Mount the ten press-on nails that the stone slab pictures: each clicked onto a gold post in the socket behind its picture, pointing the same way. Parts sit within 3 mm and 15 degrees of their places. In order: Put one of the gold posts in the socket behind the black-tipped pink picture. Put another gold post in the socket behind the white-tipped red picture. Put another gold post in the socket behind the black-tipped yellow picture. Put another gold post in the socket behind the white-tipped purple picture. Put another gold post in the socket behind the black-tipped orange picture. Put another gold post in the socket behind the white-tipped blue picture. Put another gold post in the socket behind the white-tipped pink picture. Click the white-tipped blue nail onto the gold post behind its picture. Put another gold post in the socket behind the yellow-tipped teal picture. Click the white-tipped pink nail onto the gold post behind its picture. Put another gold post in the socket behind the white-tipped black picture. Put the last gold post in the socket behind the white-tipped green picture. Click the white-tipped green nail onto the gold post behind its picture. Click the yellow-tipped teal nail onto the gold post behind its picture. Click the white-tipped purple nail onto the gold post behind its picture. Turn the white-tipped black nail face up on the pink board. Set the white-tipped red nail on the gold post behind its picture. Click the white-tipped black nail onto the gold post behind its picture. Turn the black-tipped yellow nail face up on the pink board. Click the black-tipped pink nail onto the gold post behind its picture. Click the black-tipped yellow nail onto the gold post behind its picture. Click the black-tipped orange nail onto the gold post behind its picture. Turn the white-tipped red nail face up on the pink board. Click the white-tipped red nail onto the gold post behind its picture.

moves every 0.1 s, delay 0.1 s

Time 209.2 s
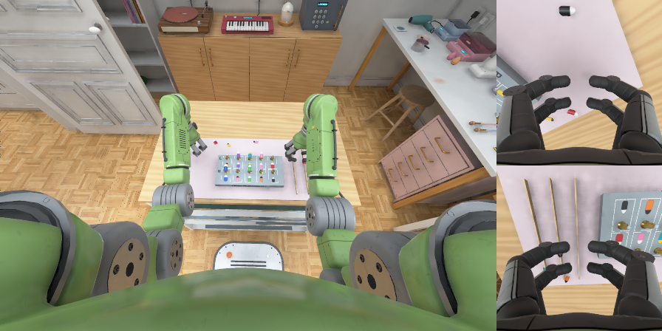C561 R552657346497600493400497503023t518480630i518520630m482519631r482481631e550613277 L440668365499600501412499547025t519521631i518480630m482480630r482520631e447624291

R514500540503502502500 L524502528502455499500r500501500
R514500541503502502500 L524502528502455499500
R514500541503501502500 L523506527502457499500
R514500540503501502500 L521511525502461499500
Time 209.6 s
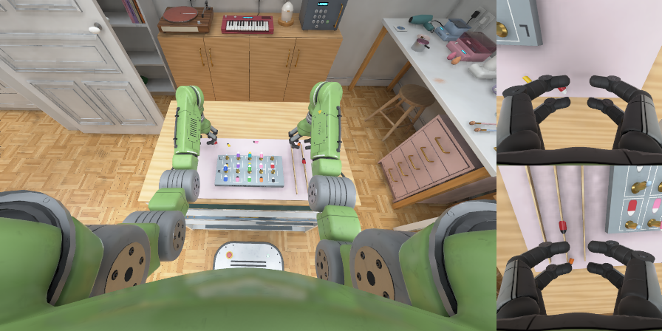C561 R557658361494600496400495505023t518480630i518520630m482519631r482481631e553611288 L449669375498600501400499494026t519521631i518479630m482479631r482520631e450621298

R513501536503501502500 L516514518502471499500
R511500531503501502500 L510513510502481499500
R508499525503501502500 L505508503501490499500
R506499518 L501502500
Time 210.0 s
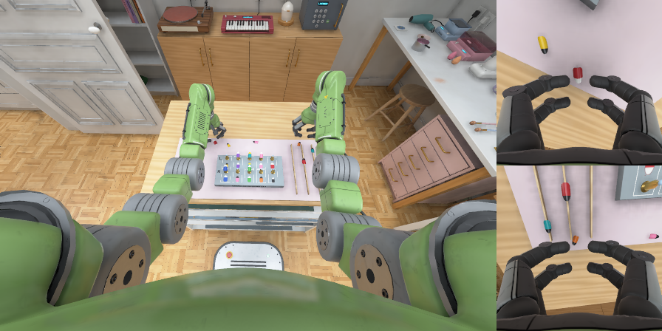C561 R562658376491600498401491506023t518480630i518520630m482519631r482481631e556606301 L456675383498600502412499453026t519521631i518479630m482479631r482521631e452617304

R504499512
R503499507502500500500
hold
R500500499
